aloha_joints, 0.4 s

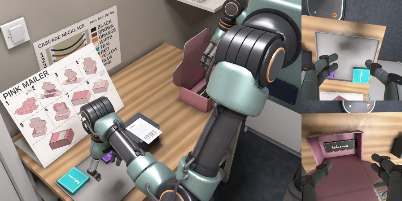R joints -1 10 126 20 -113 -80, 411 -229 210, 17 15 -97, -2 99 15, 86, tips 0 -52 146, 12 51 147, -12 51 147. L joints -5 31 109 31 -100 -76, 389 363 124, 0 0 -100, -8 100 0, 59, tips 0 39 145, 12 -38 146, -12 -38 146. Torso joints 854. Base. Camera -129 722 927, 51 -56 -65, -74 -67 -1
[-0.095, 0.534, 1.899, 0.544, -1.752, -1.323, 0.47, 0.000, 0.039, 0.145, 0.012, -0.038, 0.146, -0.012, -0.038, 0.146, -0.025, 0.173, 2.197, 0.351, -1.966, -1.391, 0.68, 0.000, -0.052, 0.146, 0.012, 0.051, 0.147, -0.012, 0.051, 0.147, 0.854, 0.000, 0.000, 0.000]

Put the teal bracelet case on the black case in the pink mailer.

[0.067, 0.474, 1.631, 0.481, -1.685, -1.462, 0.68, 0.000, 0.052, 0.145, 0.012, -0.051, 0.146, -0.012, -0.051, 0.147, -0.024, 0.172, 2.197, 0.349, -1.967, -1.392, 0.47, 0.000, -0.040, 0.146, 0.012, 0.038, 0.147, -0.012, 0.038, 0.147, 0.854, 0.000, 0.000, 0.000]
